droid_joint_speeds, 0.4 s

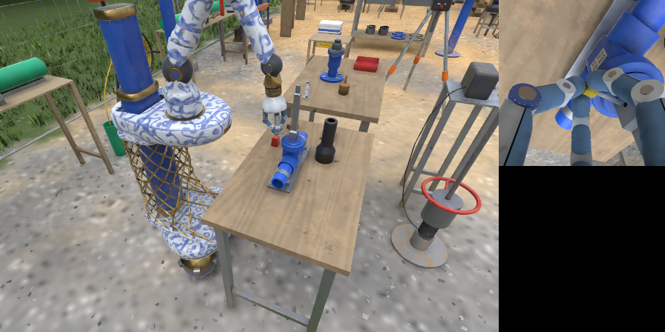R joints -27 22 -16 130 13 23 -1, 423 75 860, 11 0 -99, 99 3 11, 6, tips 0 -5 145, 13 7 146, -11 5 146. Torso joints 517. Base. Camera 712 -793 1433, -33 70 -64, 91 41 -2

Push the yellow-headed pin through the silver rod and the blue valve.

[0.00, 0.02, 0.00, -0.03, 0.00, 0.01, 0.00, 1.00, 0.000, 0.000, 0.000, 0.000, 0.000, 0.000, 0.000, 0.000, 0.000, 0.000, 0.000, 0.000, 0.000]
